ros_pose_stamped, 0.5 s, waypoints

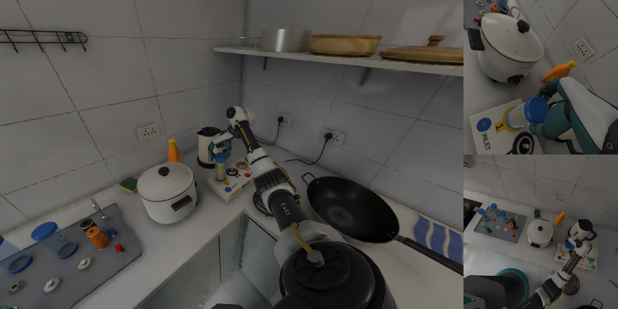R 552 -487 1003, 0 1 -100, 78 63 1, 49, tips 13 15 124, 24 80 125, 6 79 125, -9 40 58, -21 40 52. Base. Head -45 34. Camera 74 -69 1465, 56 -59 -58, -71 -71 2
pose: {position: {x: 0.5516, y: -0.4871, z: 1.0027}, orientation: {x: -0.432, y: -0.902, z: -0.004, w: 0.003}}
gripper: {position: 0.0492}
thumb: {thumb_x: 0.0134, thumb_y: 0.0149, thumb_z: 0.1242}
index: {index_x: 0.0240, index_y: 0.0795, index_z: 0.1253}
middle: {middle_x: 0.0060, middle_y: 0.0789, middle_z: 0.1249}
ring: {ring_x: -0.0095, ring_y: 0.0399, ring_z: 0.0578}
little: {little_x: -0.0210, little_y: 0.0395, little_z: 0.0524}
base: {forward: 0.0000, left: 0.0000, turn_left: 0.000}
head: {pan: -0.787, tilt: 0.591}

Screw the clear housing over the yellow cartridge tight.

pose: {position: {x: 0.5500, y: -0.4855, z: 1.0027}, orientation: {x: -0.803, y: -0.596, z: -0.003, w: 0.007}}
gripper: {position: 0.0345}
thumb: {thumb_x: 0.0170, thumb_y: 0.0350, thumb_z: 0.1212}
index: {index_x: 0.0227, index_y: 0.0677, index_z: 0.1237}
middle: {middle_x: 0.0058, middle_y: 0.0684, middle_z: 0.1222}
ring: {ring_x: -0.0104, ring_y: 0.0408, ring_z: 0.0571}
little: {little_x: -0.0210, little_y: 0.0406, little_z: 0.0515}
head: {pan: -0.786, tilt: 0.592}
